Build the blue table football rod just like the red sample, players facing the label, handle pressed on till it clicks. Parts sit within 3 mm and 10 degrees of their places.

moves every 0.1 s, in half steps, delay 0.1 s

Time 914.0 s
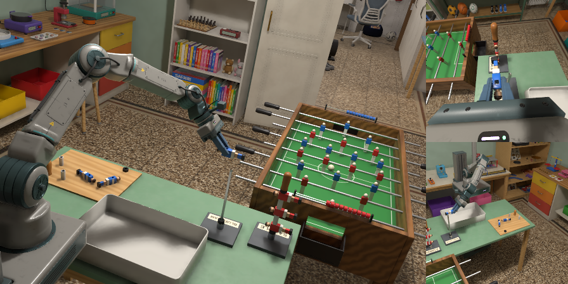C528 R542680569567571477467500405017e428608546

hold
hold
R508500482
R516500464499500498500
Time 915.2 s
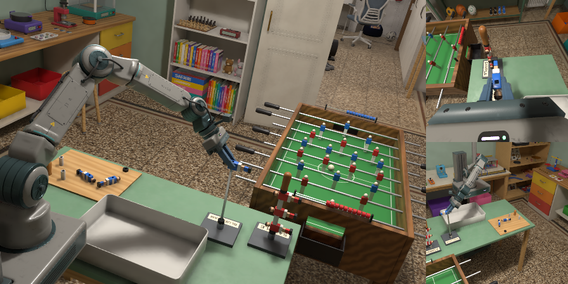C528 R547685557568570477468500405017e431609545

R498538501e505520513
R500560500e508532521
R500586500e511548528
R500598500e514558531
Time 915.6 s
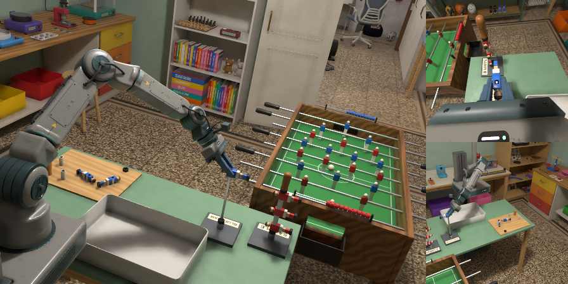C528 R548697557568570477468500405017e433615549

R498604501e514566531
R498604501e513568529
R498604501e513572529
R498604501500500500500e514572525
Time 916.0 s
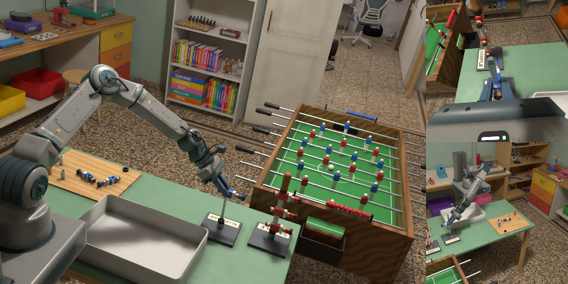C528 R547719557568570476467500405017e436629555

R498600501e512574521
R498588501
R500562500
R500536500
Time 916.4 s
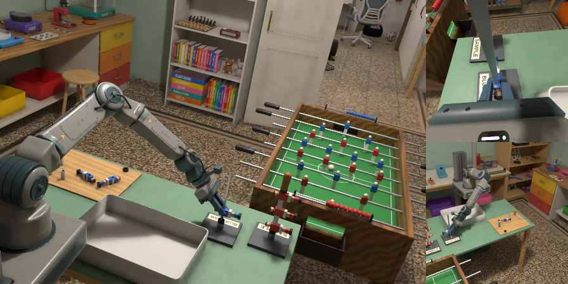C528 R547737557568570476467499406017e438643559

R498514501
R498504501
hold
hold
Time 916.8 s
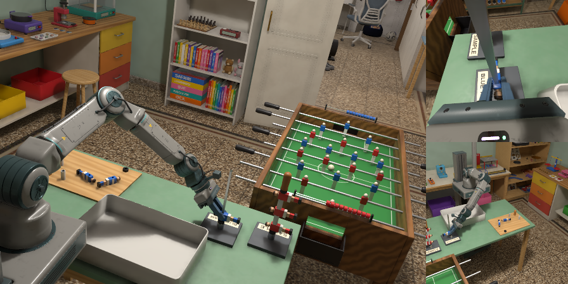C528 R547739557568570476467500405017e438645559

R500500500500500500520
hold
hold
hold
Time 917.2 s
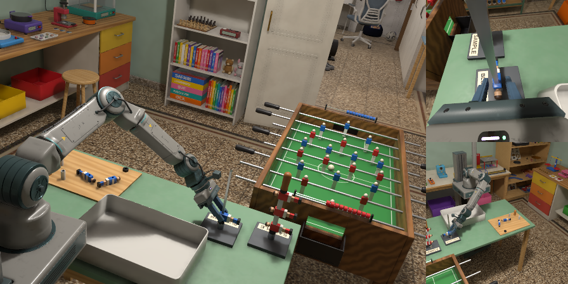C528 R547739557568570476467500405037e438645559

R498498501
R487486505
R469472510
R443456520500496500500
R420452526500490500500
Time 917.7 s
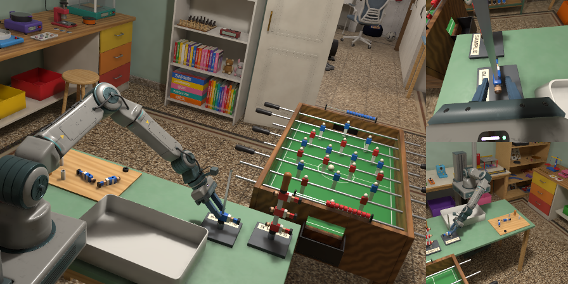C528 R541734559568570477468500405037e432639560

R403466533500482500500
R393488535500474500500
R390502538500470500500
R390504538500468500500
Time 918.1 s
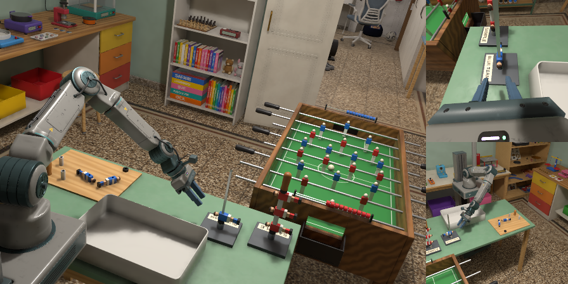C528 R520730567571570489485500401037e412631561

R390504538500468500500
R390506536498468501500
R388506537498470501500
R388504537500470500500
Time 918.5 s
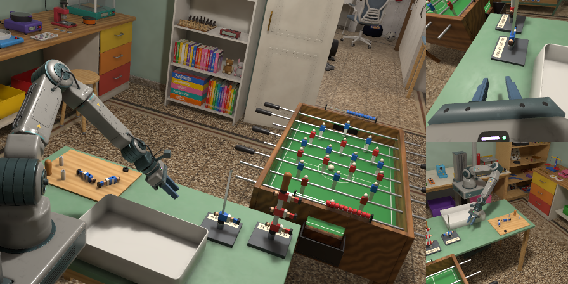C528 R497730574571570505508500400037e392629560

R388504537501468502500
R388504537501468502500
R388504537500468500500e418494470
R388504537500468500500e416496466
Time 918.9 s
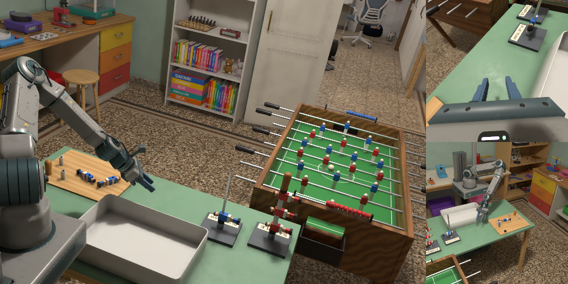C528 R474731582568570522530500405037e372628555

R388504537500468500500e419498463
R388504537500468500500
R386504538500468500500
R385504536498468501500
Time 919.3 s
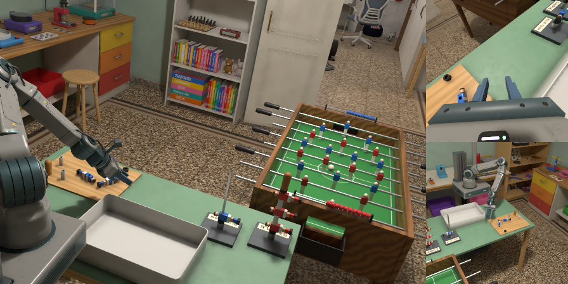C528 R450732590561570537551500414037e356629546

R385504536498468501500
R385504536501468502500
R385506536501468502500
R385504536500468500500
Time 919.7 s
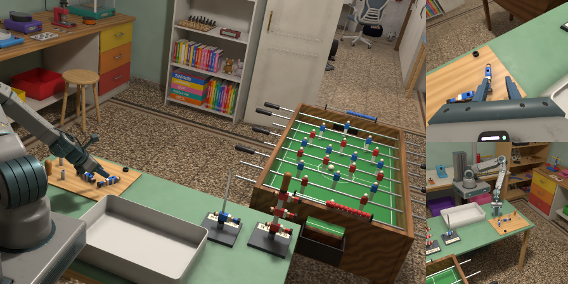C528 R427733597551571549570500428037e344629537

R383504536500468500500
R383504535500468500500
R388504532500468500500
R396504531500470500500
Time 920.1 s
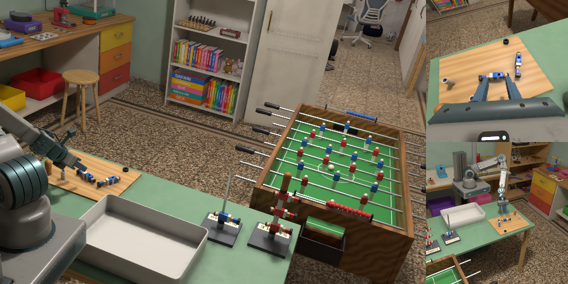C528 R403734605539571559584499446037e335630527

R421502524501478502500
R450502515501486502500
R477500507
R493500503500498500500
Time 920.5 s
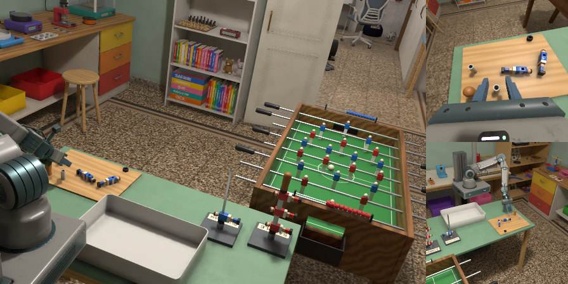C528 R391734608531571564590500456037e332630524

hold
hold
hold
R502516499e504508509
R502534499e499526513
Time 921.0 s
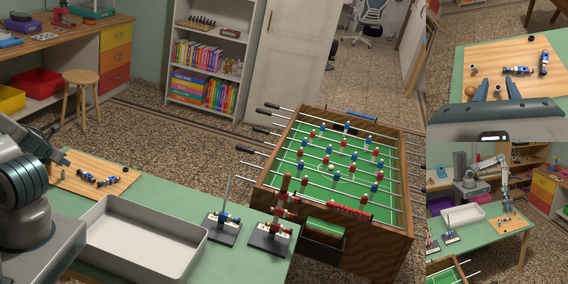C528 R390734609531571564590500456037e332630525

R503554501e491548516
R500560500e485560512
R500552500
R499534498
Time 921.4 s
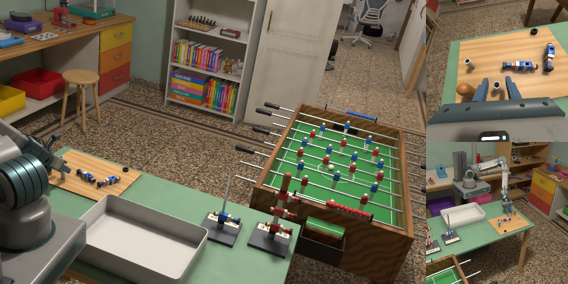C528 R391745609531571563590500456037e330641527

R500516500
hold
hold
R500500500498500501463
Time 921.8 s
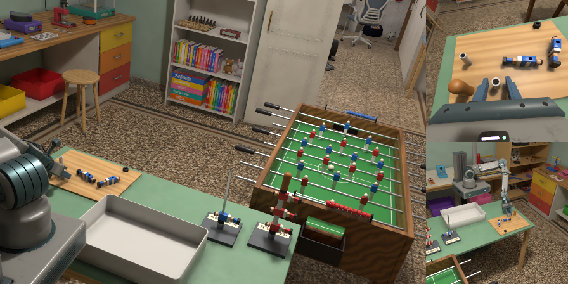C528 R391748609531571564590500456037e330643528

hold
R500498500500500500500
hold
hold
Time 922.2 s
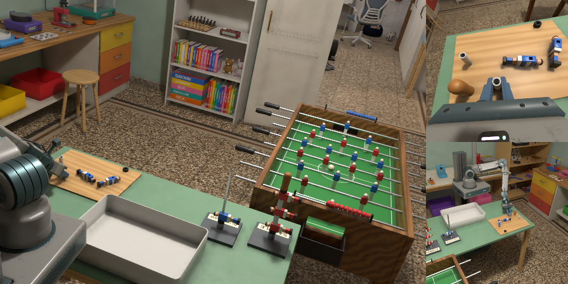C528 R391748609531571563590500456017e330643528

hold
R502482499
R502458499
R511430496
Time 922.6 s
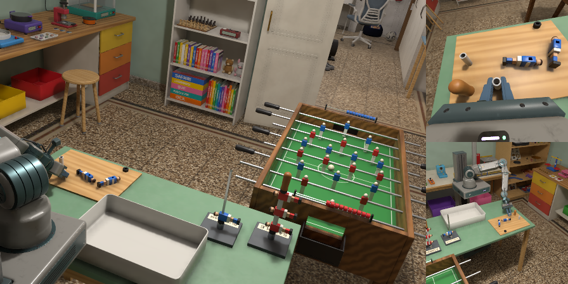C528 R391746609531571563590500456017e331639527

R527416492
R556422485
R583440477
R599452473
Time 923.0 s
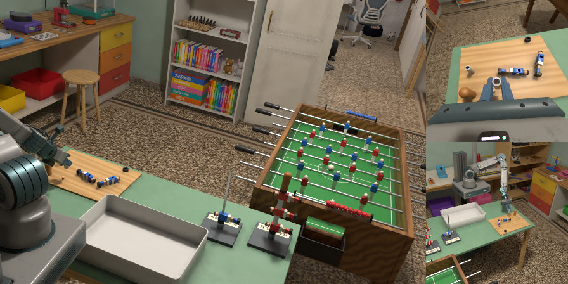C528 R399730606531571563590500456017e338624527

R603458471
R604458471
R604460470
R602460469e574458530
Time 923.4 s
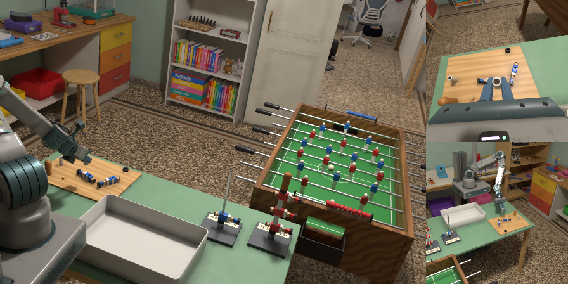C528 R420721600531571563590500456017e350615534

R602460469e577460526
R604460470e580462525
R604460471e583464520
R604458469e586464516
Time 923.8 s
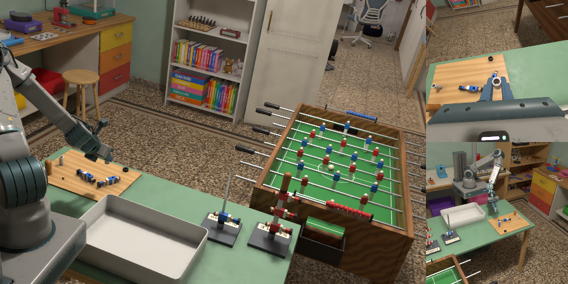C528 R441713594531571563590500456017e367607539

R602458469e585464510
R602460469e586468507
R603460471e586472501
R604460469e585474497
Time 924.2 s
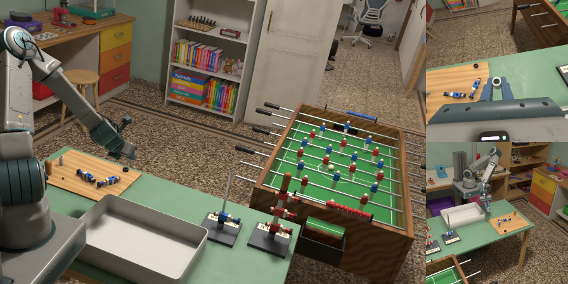C528 R462705587531571563590500456017e385600540

R602458469502500499500e584476496
R604458469e581480494
R603458471e576486492
R602460469e574492493
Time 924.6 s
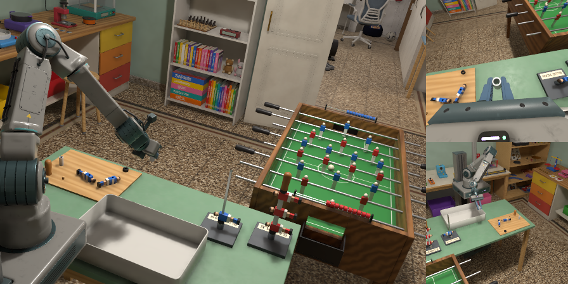C528 R483696581531571564590500456017e401596539

R602460469e573494494
R602460469e571500494
R602460469499500498500e569504495
R602458469e569508495
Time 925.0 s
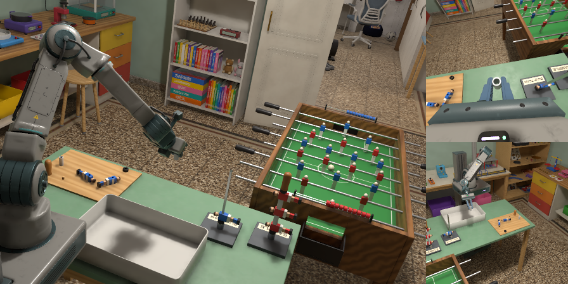C528 R504688575531571564590501456017e416595538

R602458469e569512495
R598462471e569516495
R591464474e564518495
R567472480
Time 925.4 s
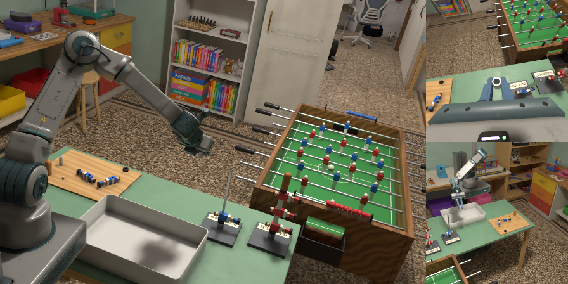C528 R525680568531571563590500456017e430598537

R544482487
R519492495
hold
R500500500
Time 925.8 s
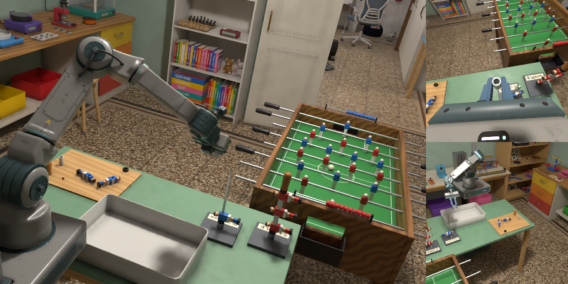C528 R533677566531571563590500456017e434600536

hold
hold
R516500492
R537502484
R555504475499500503500
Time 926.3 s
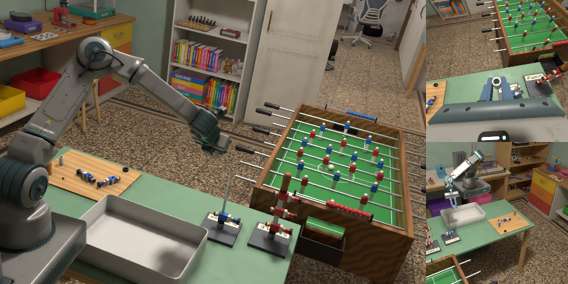C528 R535677565531571563590500456017e437601536

R558506473
R547512478
R531520486
R515524494
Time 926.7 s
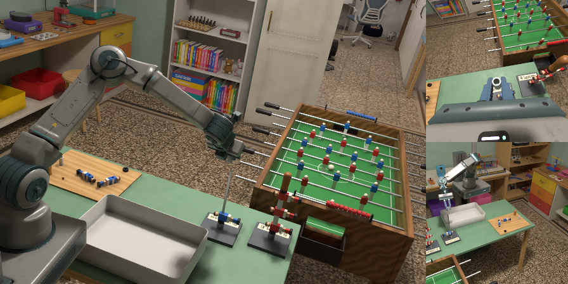C528 R545679560530572563590501456017e447606535

R505524496
R499520498
R500518500
R500520500
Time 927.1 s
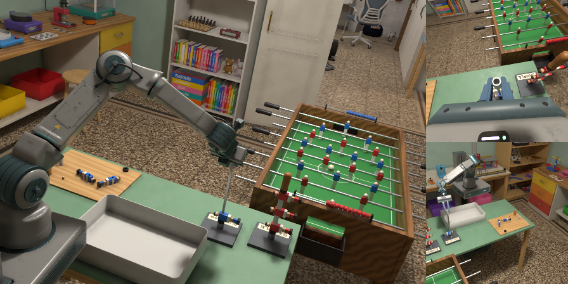C528 R547683559530571563590501456017e449608535

R500530500
R500554500e513530517
R500578500
R500596500
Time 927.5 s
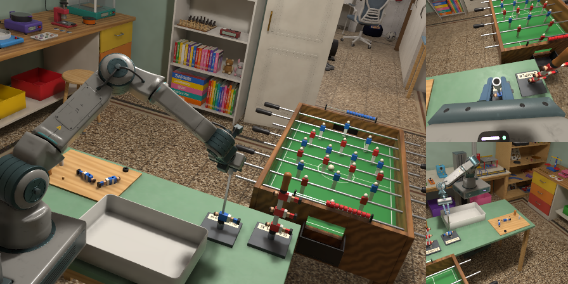C528 R547692560530571563590500456017e451613538

R500602500
R500604500
R500604500
R500596500e525566516
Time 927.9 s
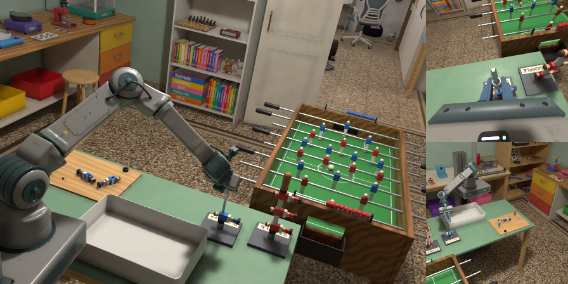C528 R547713560530571563590501456017e458625541

R500588500
R500562500
R500536500
R499516498
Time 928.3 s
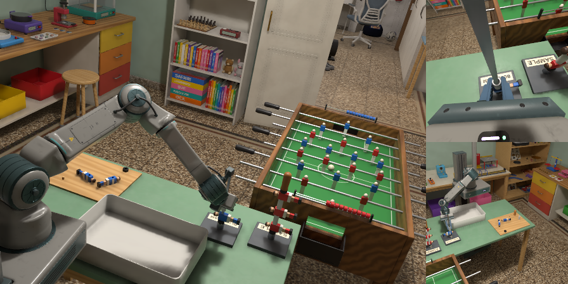C528 R547729560530571563590500456017e461634543

R500506500
hold
hold
hold
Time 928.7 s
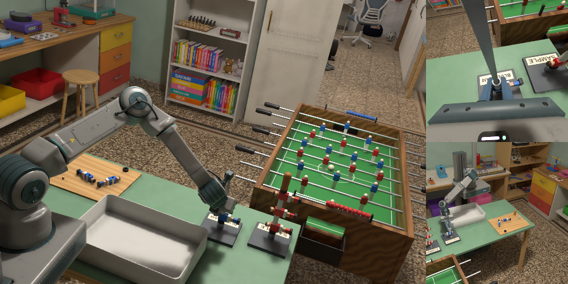C528 R547730560530571563590500456017e462635543

R500500500500500500520
hold
hold
hold
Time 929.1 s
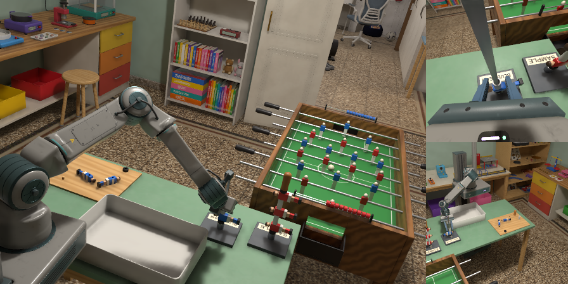C528 R547730560530571563590500456037e462635543

R499498498
R493486488
R484470476499498498500
R463456469499494498500
R438456477500488500500
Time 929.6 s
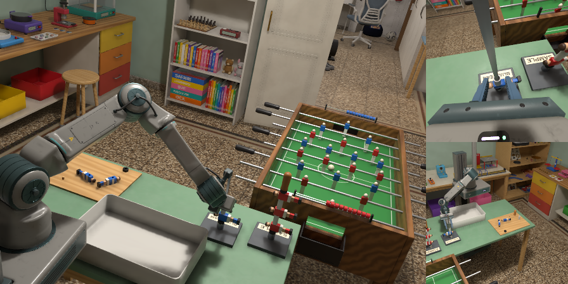C528 R543725555530571563591500458037e459630542

R416474504500478500500
R402498534500470500500
R392512552500466500500
R390514555500466500500e452494527
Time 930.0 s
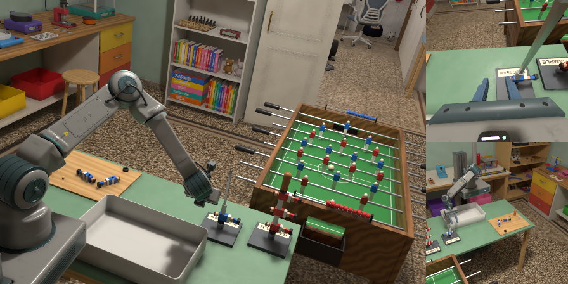C528 R524723560518571568597499475037e451623544

R392514552500466500500e452496527
R392516552501466502500e454498524
R393514550501466502500e453498522
R393514550500466500500e450496521
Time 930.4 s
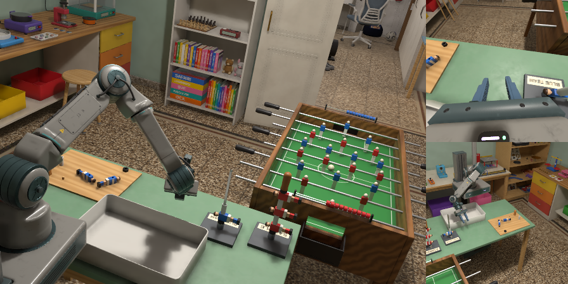C528 R501726571501571570600500499037e441622550

R393514550500466500500e450496519
R393514550500466500500
R393512550501466502500
R393512550501466502500
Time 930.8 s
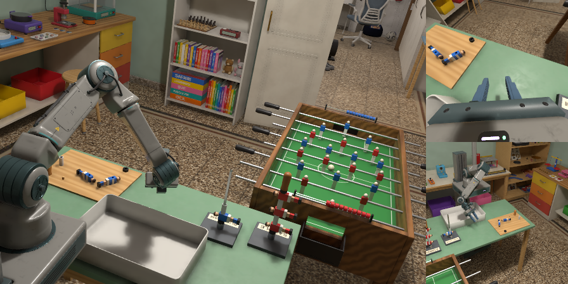C528 R479729581484571569597499523037e431622553

R392514548500466500500
R394514547500468500500e442504516
R392512548500468500500e442506516
R392514548500466500500e443506513
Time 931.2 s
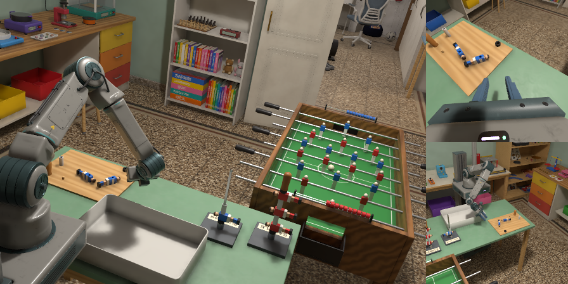C528 R457731591469571563589499545037e419622557

R394514547500466500500e449508511
R395514545501466502500e448510509
R395512545501466502500
R395514545500468500500
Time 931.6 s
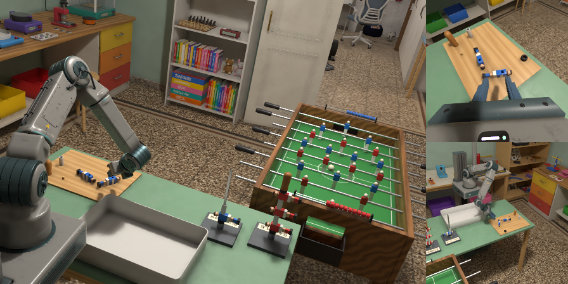C528 R435734601454571553575500566037e408624559

R398512546500468500500
R404510541500470500500
R431508531500478500500
R456506519500486500500e476512505
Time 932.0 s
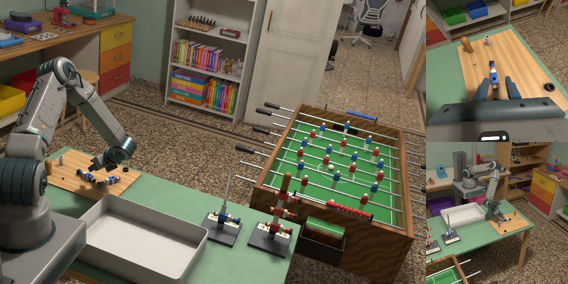C528 R416737610444571543560500580037e400626560

R479502508
hold
hold
hold
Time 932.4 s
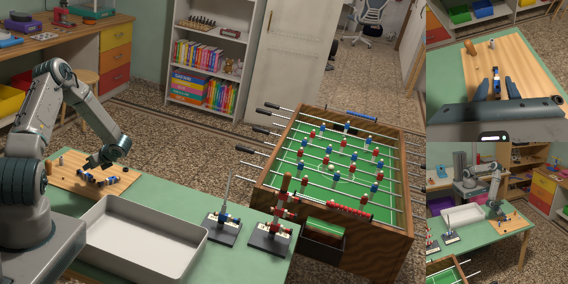C528 R414737611443571541558500581037e398627560

hold
R500516500
R500532500
R497552499
R497560499501500502500
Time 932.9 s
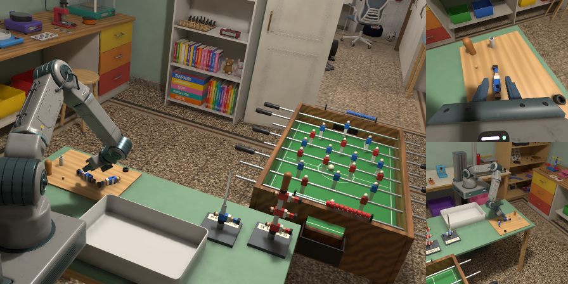C528 R414741611443571541558500581037e399632562

R497550499
R502532499
R500514500
hold
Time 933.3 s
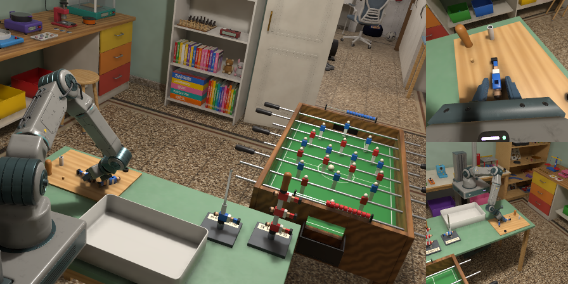C528 R413750611442570542558500581037e401638564

hold
R500500500500500500463
hold
hold
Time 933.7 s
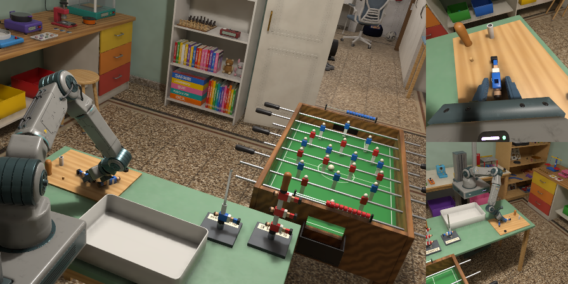C528 R413751611442570542558500581017e401638564

hold
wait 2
R500478500
R504454499500502500500
R514422497500508500500e487438477
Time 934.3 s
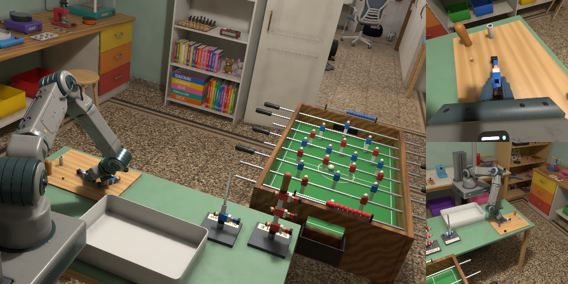C528 R413748611442570542559500581017e400634563

R528406494500518500500e490424469
R544406492500528500500e495420465
R555420487500536500500
R560438488498538501500
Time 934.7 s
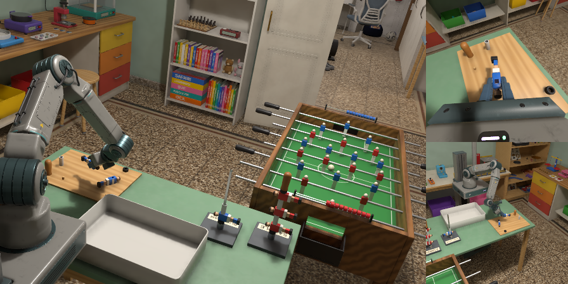C528 R420730609450570550570500571017e399619556

R561452487498540501500
R563464486500540500500
R563472486500540500500
R563476486500540500500
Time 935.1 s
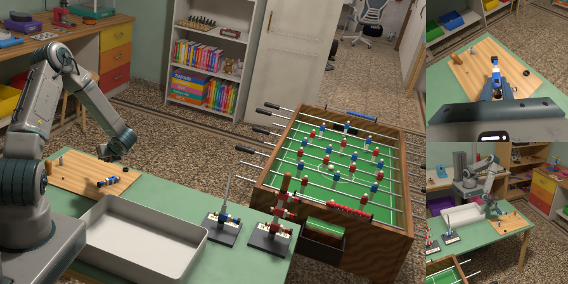C528 R433721606466571562587500548017e401610551

R565476486500540500500
R564476484500540500500e498480484
R564476484500540500500
R563476484499540498500
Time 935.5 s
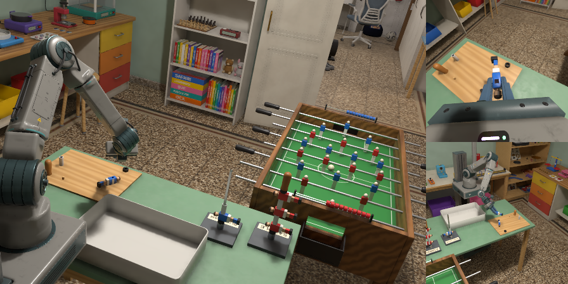C528 R446716603484571569598501521017e401606547

R564476482500540500500
R564476482500540500500
R564476482500540500500
R564476482499540498500
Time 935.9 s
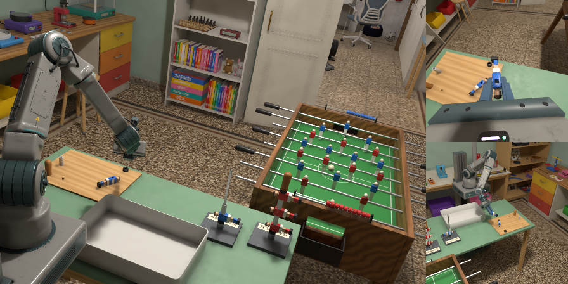C528 R459711599505571571600500493017e401601544

R563476480500540500500
R563476480500542500500
R565476479500542500500
R565476479500540500500
